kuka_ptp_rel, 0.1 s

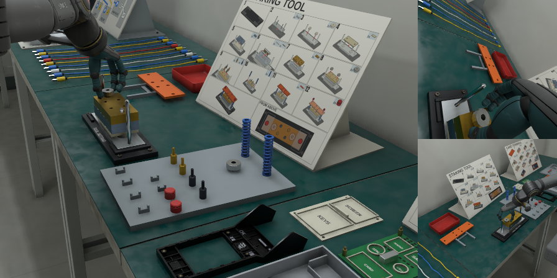R joints 68 86 84 132 -112 51 37, 437 103 88, 0 0 -100, 81 58 0, 37, tips 13 15 104, 18 64 105, 4 65 105. Torso joints 576. Base. Camera 176 -869 434, 42 81 -42, 89 -46 1

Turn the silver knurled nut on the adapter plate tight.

PTP_REL {A1 0.22, A2 -0.03, A3 0.01, A4 -0.48, A5 2.02, A6 -0.67, A7 -3.39}
GRIP(32.8)
SET_thumb({thumb_x 0.5, thumb_y 1.1, thumb_z 0.0})
SET_index({index_x 0.0, index_y -1.2, index_z 0.0})
SET_middle({middle_x 0.0, middle_y -1.8, middle_z 0.0})
